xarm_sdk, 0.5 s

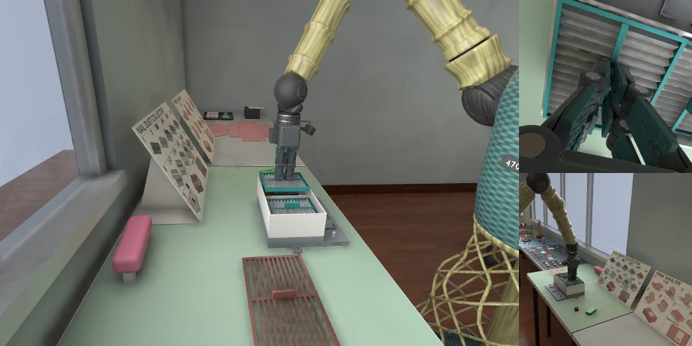R 629 -258 120, 0 1 -100, 0 100 1, 5. Base. Camera 797 507 426, -12 -92 -36, -99 11 4
arm.set_servo_cartesian([628.6, -257.8, 120.4, 179.7, 0.1, -179.8])
arm.set_gripper_position(37)
base.move(0.0, 0.0, 0.0)

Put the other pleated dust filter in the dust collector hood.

arm.set_servo_cartesian([629.2, -257.1, 98.2, 179.7, 0.1, -179.4])
arm.set_gripper_position(18)
base.move(0.0, 0.1, 0.0)
